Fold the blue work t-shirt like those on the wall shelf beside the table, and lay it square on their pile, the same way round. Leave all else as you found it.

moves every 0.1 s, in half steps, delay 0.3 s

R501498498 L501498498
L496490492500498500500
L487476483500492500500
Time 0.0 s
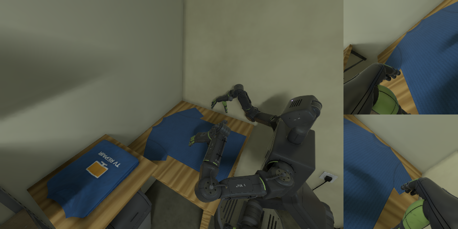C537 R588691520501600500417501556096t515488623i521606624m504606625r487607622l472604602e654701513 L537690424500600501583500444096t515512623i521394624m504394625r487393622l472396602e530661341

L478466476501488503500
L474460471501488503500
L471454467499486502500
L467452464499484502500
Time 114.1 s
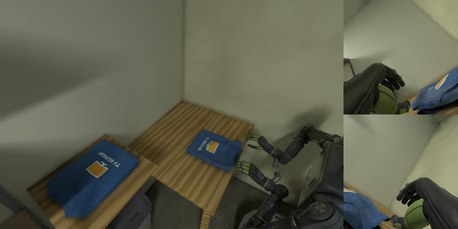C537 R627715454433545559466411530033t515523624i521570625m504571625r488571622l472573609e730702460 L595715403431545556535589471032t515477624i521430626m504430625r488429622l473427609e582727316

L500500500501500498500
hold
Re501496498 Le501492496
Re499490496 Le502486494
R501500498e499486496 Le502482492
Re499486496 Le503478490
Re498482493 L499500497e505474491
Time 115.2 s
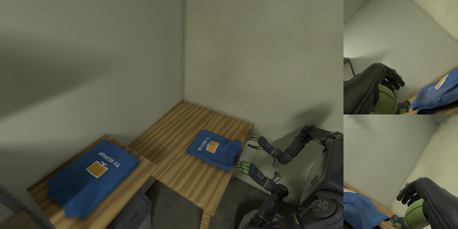C537 R627715453433545559466411530033t515523624i521570625m504571625r488571622l472573609e730699459 L595715403431545556535589471032t515477624i521430626m504430625r488429622l473427609e583722315

Re494474492 L498500499e508464494
Re494474492 Le510464495
Re492474491 Le509466497
Re492476491 L501498498e509466499
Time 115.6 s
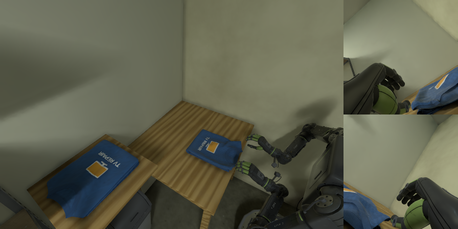C537 R627715454433545559466411530033t515523624i521570625m504571625r488571622l472573609e729693457 L595715403431545556535589471032t515477624i521430626m504430625r488429622l473427609e584714313

Re495476490 Le509466499
Re493476489 Le511466499
Re490474491 L501498498e510466501
Re492476491 Le510468501
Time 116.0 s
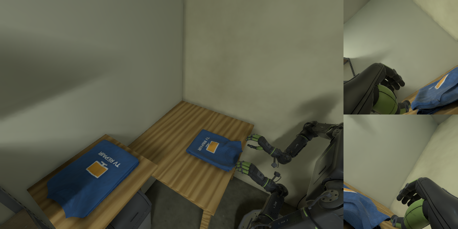C537 R627715454433545559466411530033t515523624i521570625m504571625r488571622l472573609e727688456 L595716404431546556535589471032t515477624i521430626m504430625r488429622l473427609e586707312

R499498497e492480491 Le510474501
Re494484494 L501498498e508480502
R501496498e496488494 L501496498e506484502
Re497490497 Le504488501
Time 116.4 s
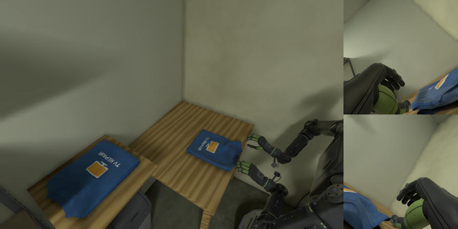C537 R627715454433545559466411530033t515523624i521570625m504571625r488571622l472573609e726682453 L595715404431546556535589471032t515477624i521430626m504430625r488429622l473427609e588699312

hold
hold
hold
hold
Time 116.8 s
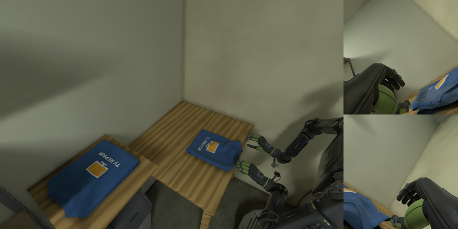C537 R627715454433545559466411530033t515523624i521570625m504571625r488571622l472573609e725679452 L595715404431546556535589471032t515477624i521430626m504430625r488429622l473427609e590696312

R494494500494500492500t500498500i500502501m500502500r500502500l500502500 L492494499497500495500t500502500i500499500m500498500r500499500l500499500
R487490502488500486500 L485490500494500487500
R482488503487500483500 L484488499492500485500
R482490503487500483500 L484490499491500482500l500499500
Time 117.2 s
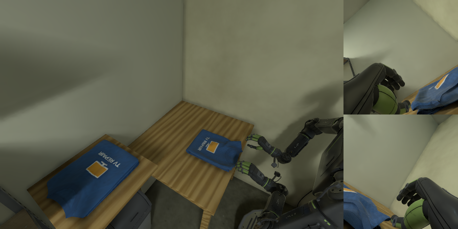C537 R627715454434546559466411531033t515523624i521570625m504571625r488571622l472573609e725679452 L595715404432547556536589471032t515477624i521430626m504430625r488429622l473427609e590695312

R482490503485498482500 L481490500491500482500
R482490503485498481500 L481490500491500482500
R484490503483498480500 L481492500490502480500
R484488505483500480500 L481490500490502480500e478480495
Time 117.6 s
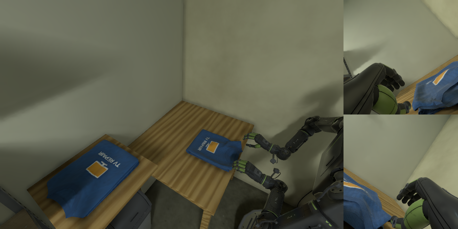C537 R623714455441560553455420540036t515521624i521573626m504573625r488573622l472575609e724677455 L591714404438558553547581465035t515478624i521429626m504428625r488428622l473426609e587694310

R482490505483500480500 L481490500490500480500
R480490504481498479500 L481490500490500480500
R482492505482498477500 L481492500490500480500
R482490505482498477500e472474520 L481492500488500479500
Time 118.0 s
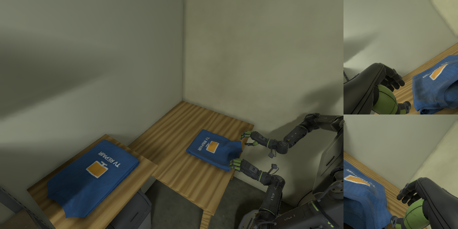C537 R620713456451575544443434549036t515521624i521572626m504573625r488573622l472575609e723673458 L587713404448570548558571459035t515478624i521429626m504428625r488428622l473426609e583690308

R482492505480498477500e470472522 L481490500488500479500
R483492507480500477500e469474517 L480490502488502477500
R486492506481500475500 L482492503488502477500
R486492506481498475500 L483492501488500477500
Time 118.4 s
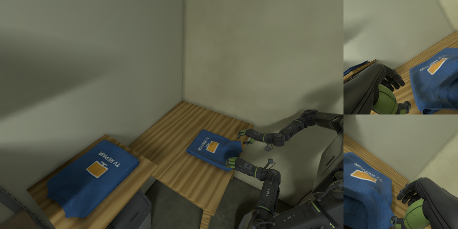C537 R616712457464588532433452556036t515521624i521572626m504573625r488573622l472575609e718668461 L583712405460582541568557453035t515478624i521429626m504428625r488428622l473426609e579687308

R486494506479498474500 L485494501488500477500
R488496505479500474500 L487492502487502475500e477476507
R490496505479500474500 L487494502487502475500e478476510
R491496503478498476500 L487494502487500475500e482480509
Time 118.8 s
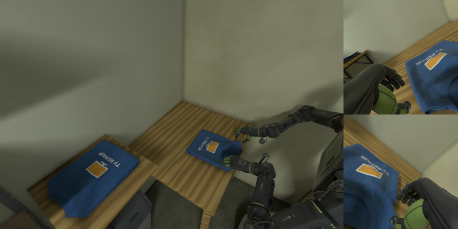C537 R613712458481597517425474561036t515521624i521572626m504573625r488573622l472575609e712663465 L579711405475591533576540449035t515478624i521429626m504428625r488428622l473426609e575683308

R493494502483492480500 L489496501487500477500e484482512
R496496501488486486500 L493496502487500477500e487484513
R497498501494478494500 L497496501491490482500
R502498501498470499500 L497496501495480490500
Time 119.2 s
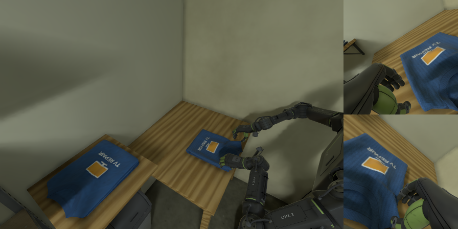C537 R611711459499600501422498563036t515521624i521572626m504573625r488573622l472575609e704658467 L577711406493597524581519445035t515478624i521429626m504428625r488428622l473426609e571678310

R504500501499466502500 L500500500496476494500
R502498501501466504500 L499498502497474495500
R501498503501466504500 L499498502497472497500
R501500503499466504500 L498500499495470496500
